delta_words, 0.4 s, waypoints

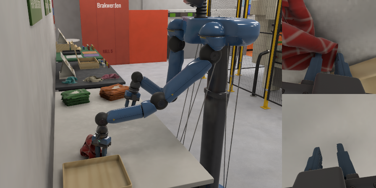R -83 644 1639, -25 97 -7, -93 -26 -28, 32. L -223 781 1279, -8 100 -1, 92 7 -38, 28. Base. Camera 800, 0 31 95, 100 0 0

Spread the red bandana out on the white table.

R right 0 L down 3 tipaway 0 B500500500
